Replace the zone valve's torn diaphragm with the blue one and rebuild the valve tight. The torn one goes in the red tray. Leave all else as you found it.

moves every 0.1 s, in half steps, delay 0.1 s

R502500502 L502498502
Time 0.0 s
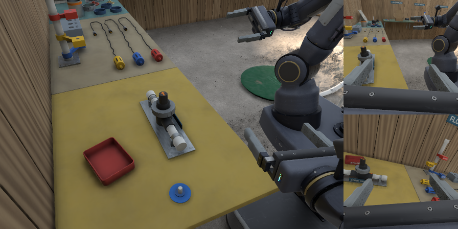C541 R552577452402510481478462590110e627520407 L550583331487513598599503513110e621531287

B498495499
B494483495
B488469491
B484458488
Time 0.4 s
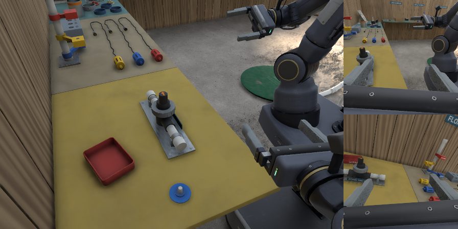C541 R552577457402510482479462590110e627520411 L549583335488513598599503512110e620531291

R500500506 B483454487
L502500500 B484458488
B488469491
B494485495
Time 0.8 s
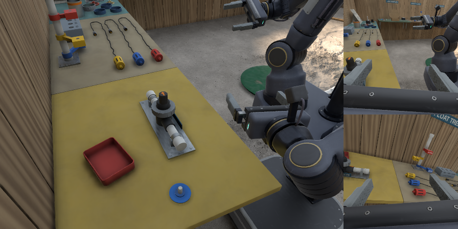C541 R554577482402510485482462591110e626520431 L547583360492513599600503508110e615531311

hold
hold
hold
hold
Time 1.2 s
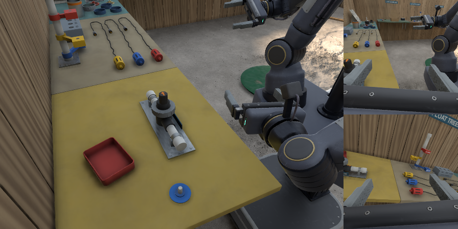C541 R554577483402510486483462591110e627520435 L546583362492513599600503508110e615531316

hold
hold
hold
R494502488486492498500 L486504498492486502460
R483506474468484495500 L466510497484470504460
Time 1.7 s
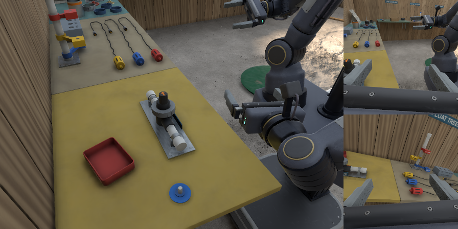C541 R554577484402510486483462591110e627520435 L546583362492513599600503508110e614531316

R473508459452474489500 L442512493478454504460
R465512443440464479500 L420512484474438503460
R454518427435454465500 L406506478474428499471
R448520413435446451500 L397502474478424494500
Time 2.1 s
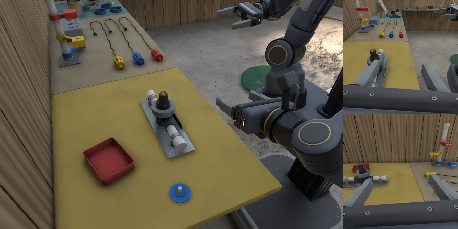C541 R548579475408511464463497593110e624518445 L534586360460527588592509539074e622527320

R444522403445442437500 L397502472486422490500
R440526399460440427500 L399506468494422486500
R440528401482442424500 L399522466498422480500
R440530403502444426500 L401540468502422478500
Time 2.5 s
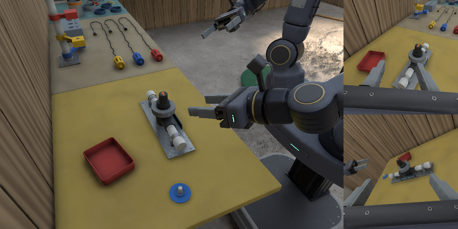C541 R535584454441523423442554561110e613517462 L511587354423540549557510582060e624524325

R442532411523450436500 L417556472504432478500e422524506
R440532415539454445500 L433566475506444478500e416534500
R436532419553458457500 L454556481506460484500
R434532423561462471500 L474540491504476492500
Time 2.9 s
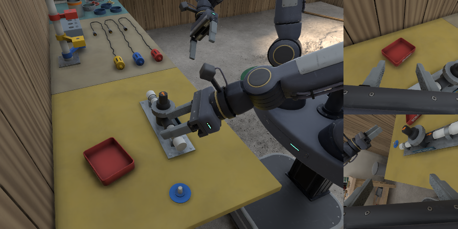C541 R522592434493553415454574550110e593521477 L493599348416554509512502599060e608528327

R430530423568468487500 L490520494502488496500
R428528426570472499500
R432524425566474511500
R436522427558476521500 L502498500
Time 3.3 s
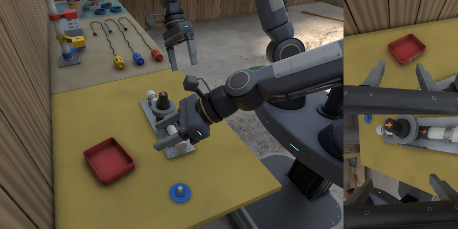C541 R506598417521586452448551569110e564530475 L489605347418557500500500600060e602531329

R445518433549480527500
R455514443539484527500e470510403
R465510457529486525500e490502412
R475506469520488520500e499500436
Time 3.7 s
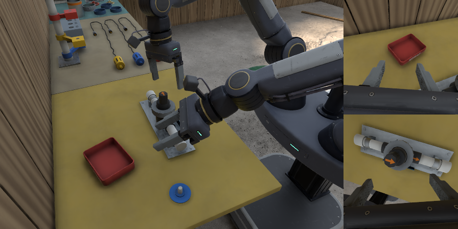C541 R494603402509599490432514572110e551535455 L489604347418557500500500600060e602531329

R488502484510494512500
hold
L502500502
hold
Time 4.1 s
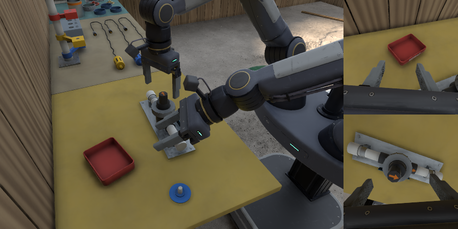C541 R490604397500600500427500568110e551535446 L489604347418557500500500600060e602530329

hold
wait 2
R504498502 L504498500
hold
hold
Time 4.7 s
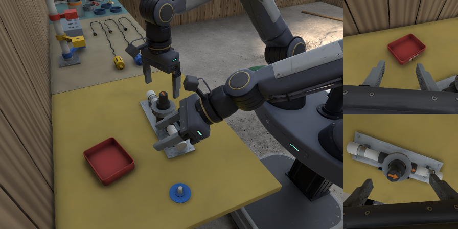C541 R490604397500600500427500568110e551534447 L489604347418557500501500600060e602530329

hold
R502522496502500500478
R504544490e496506480
R506560488500500500500e495506476
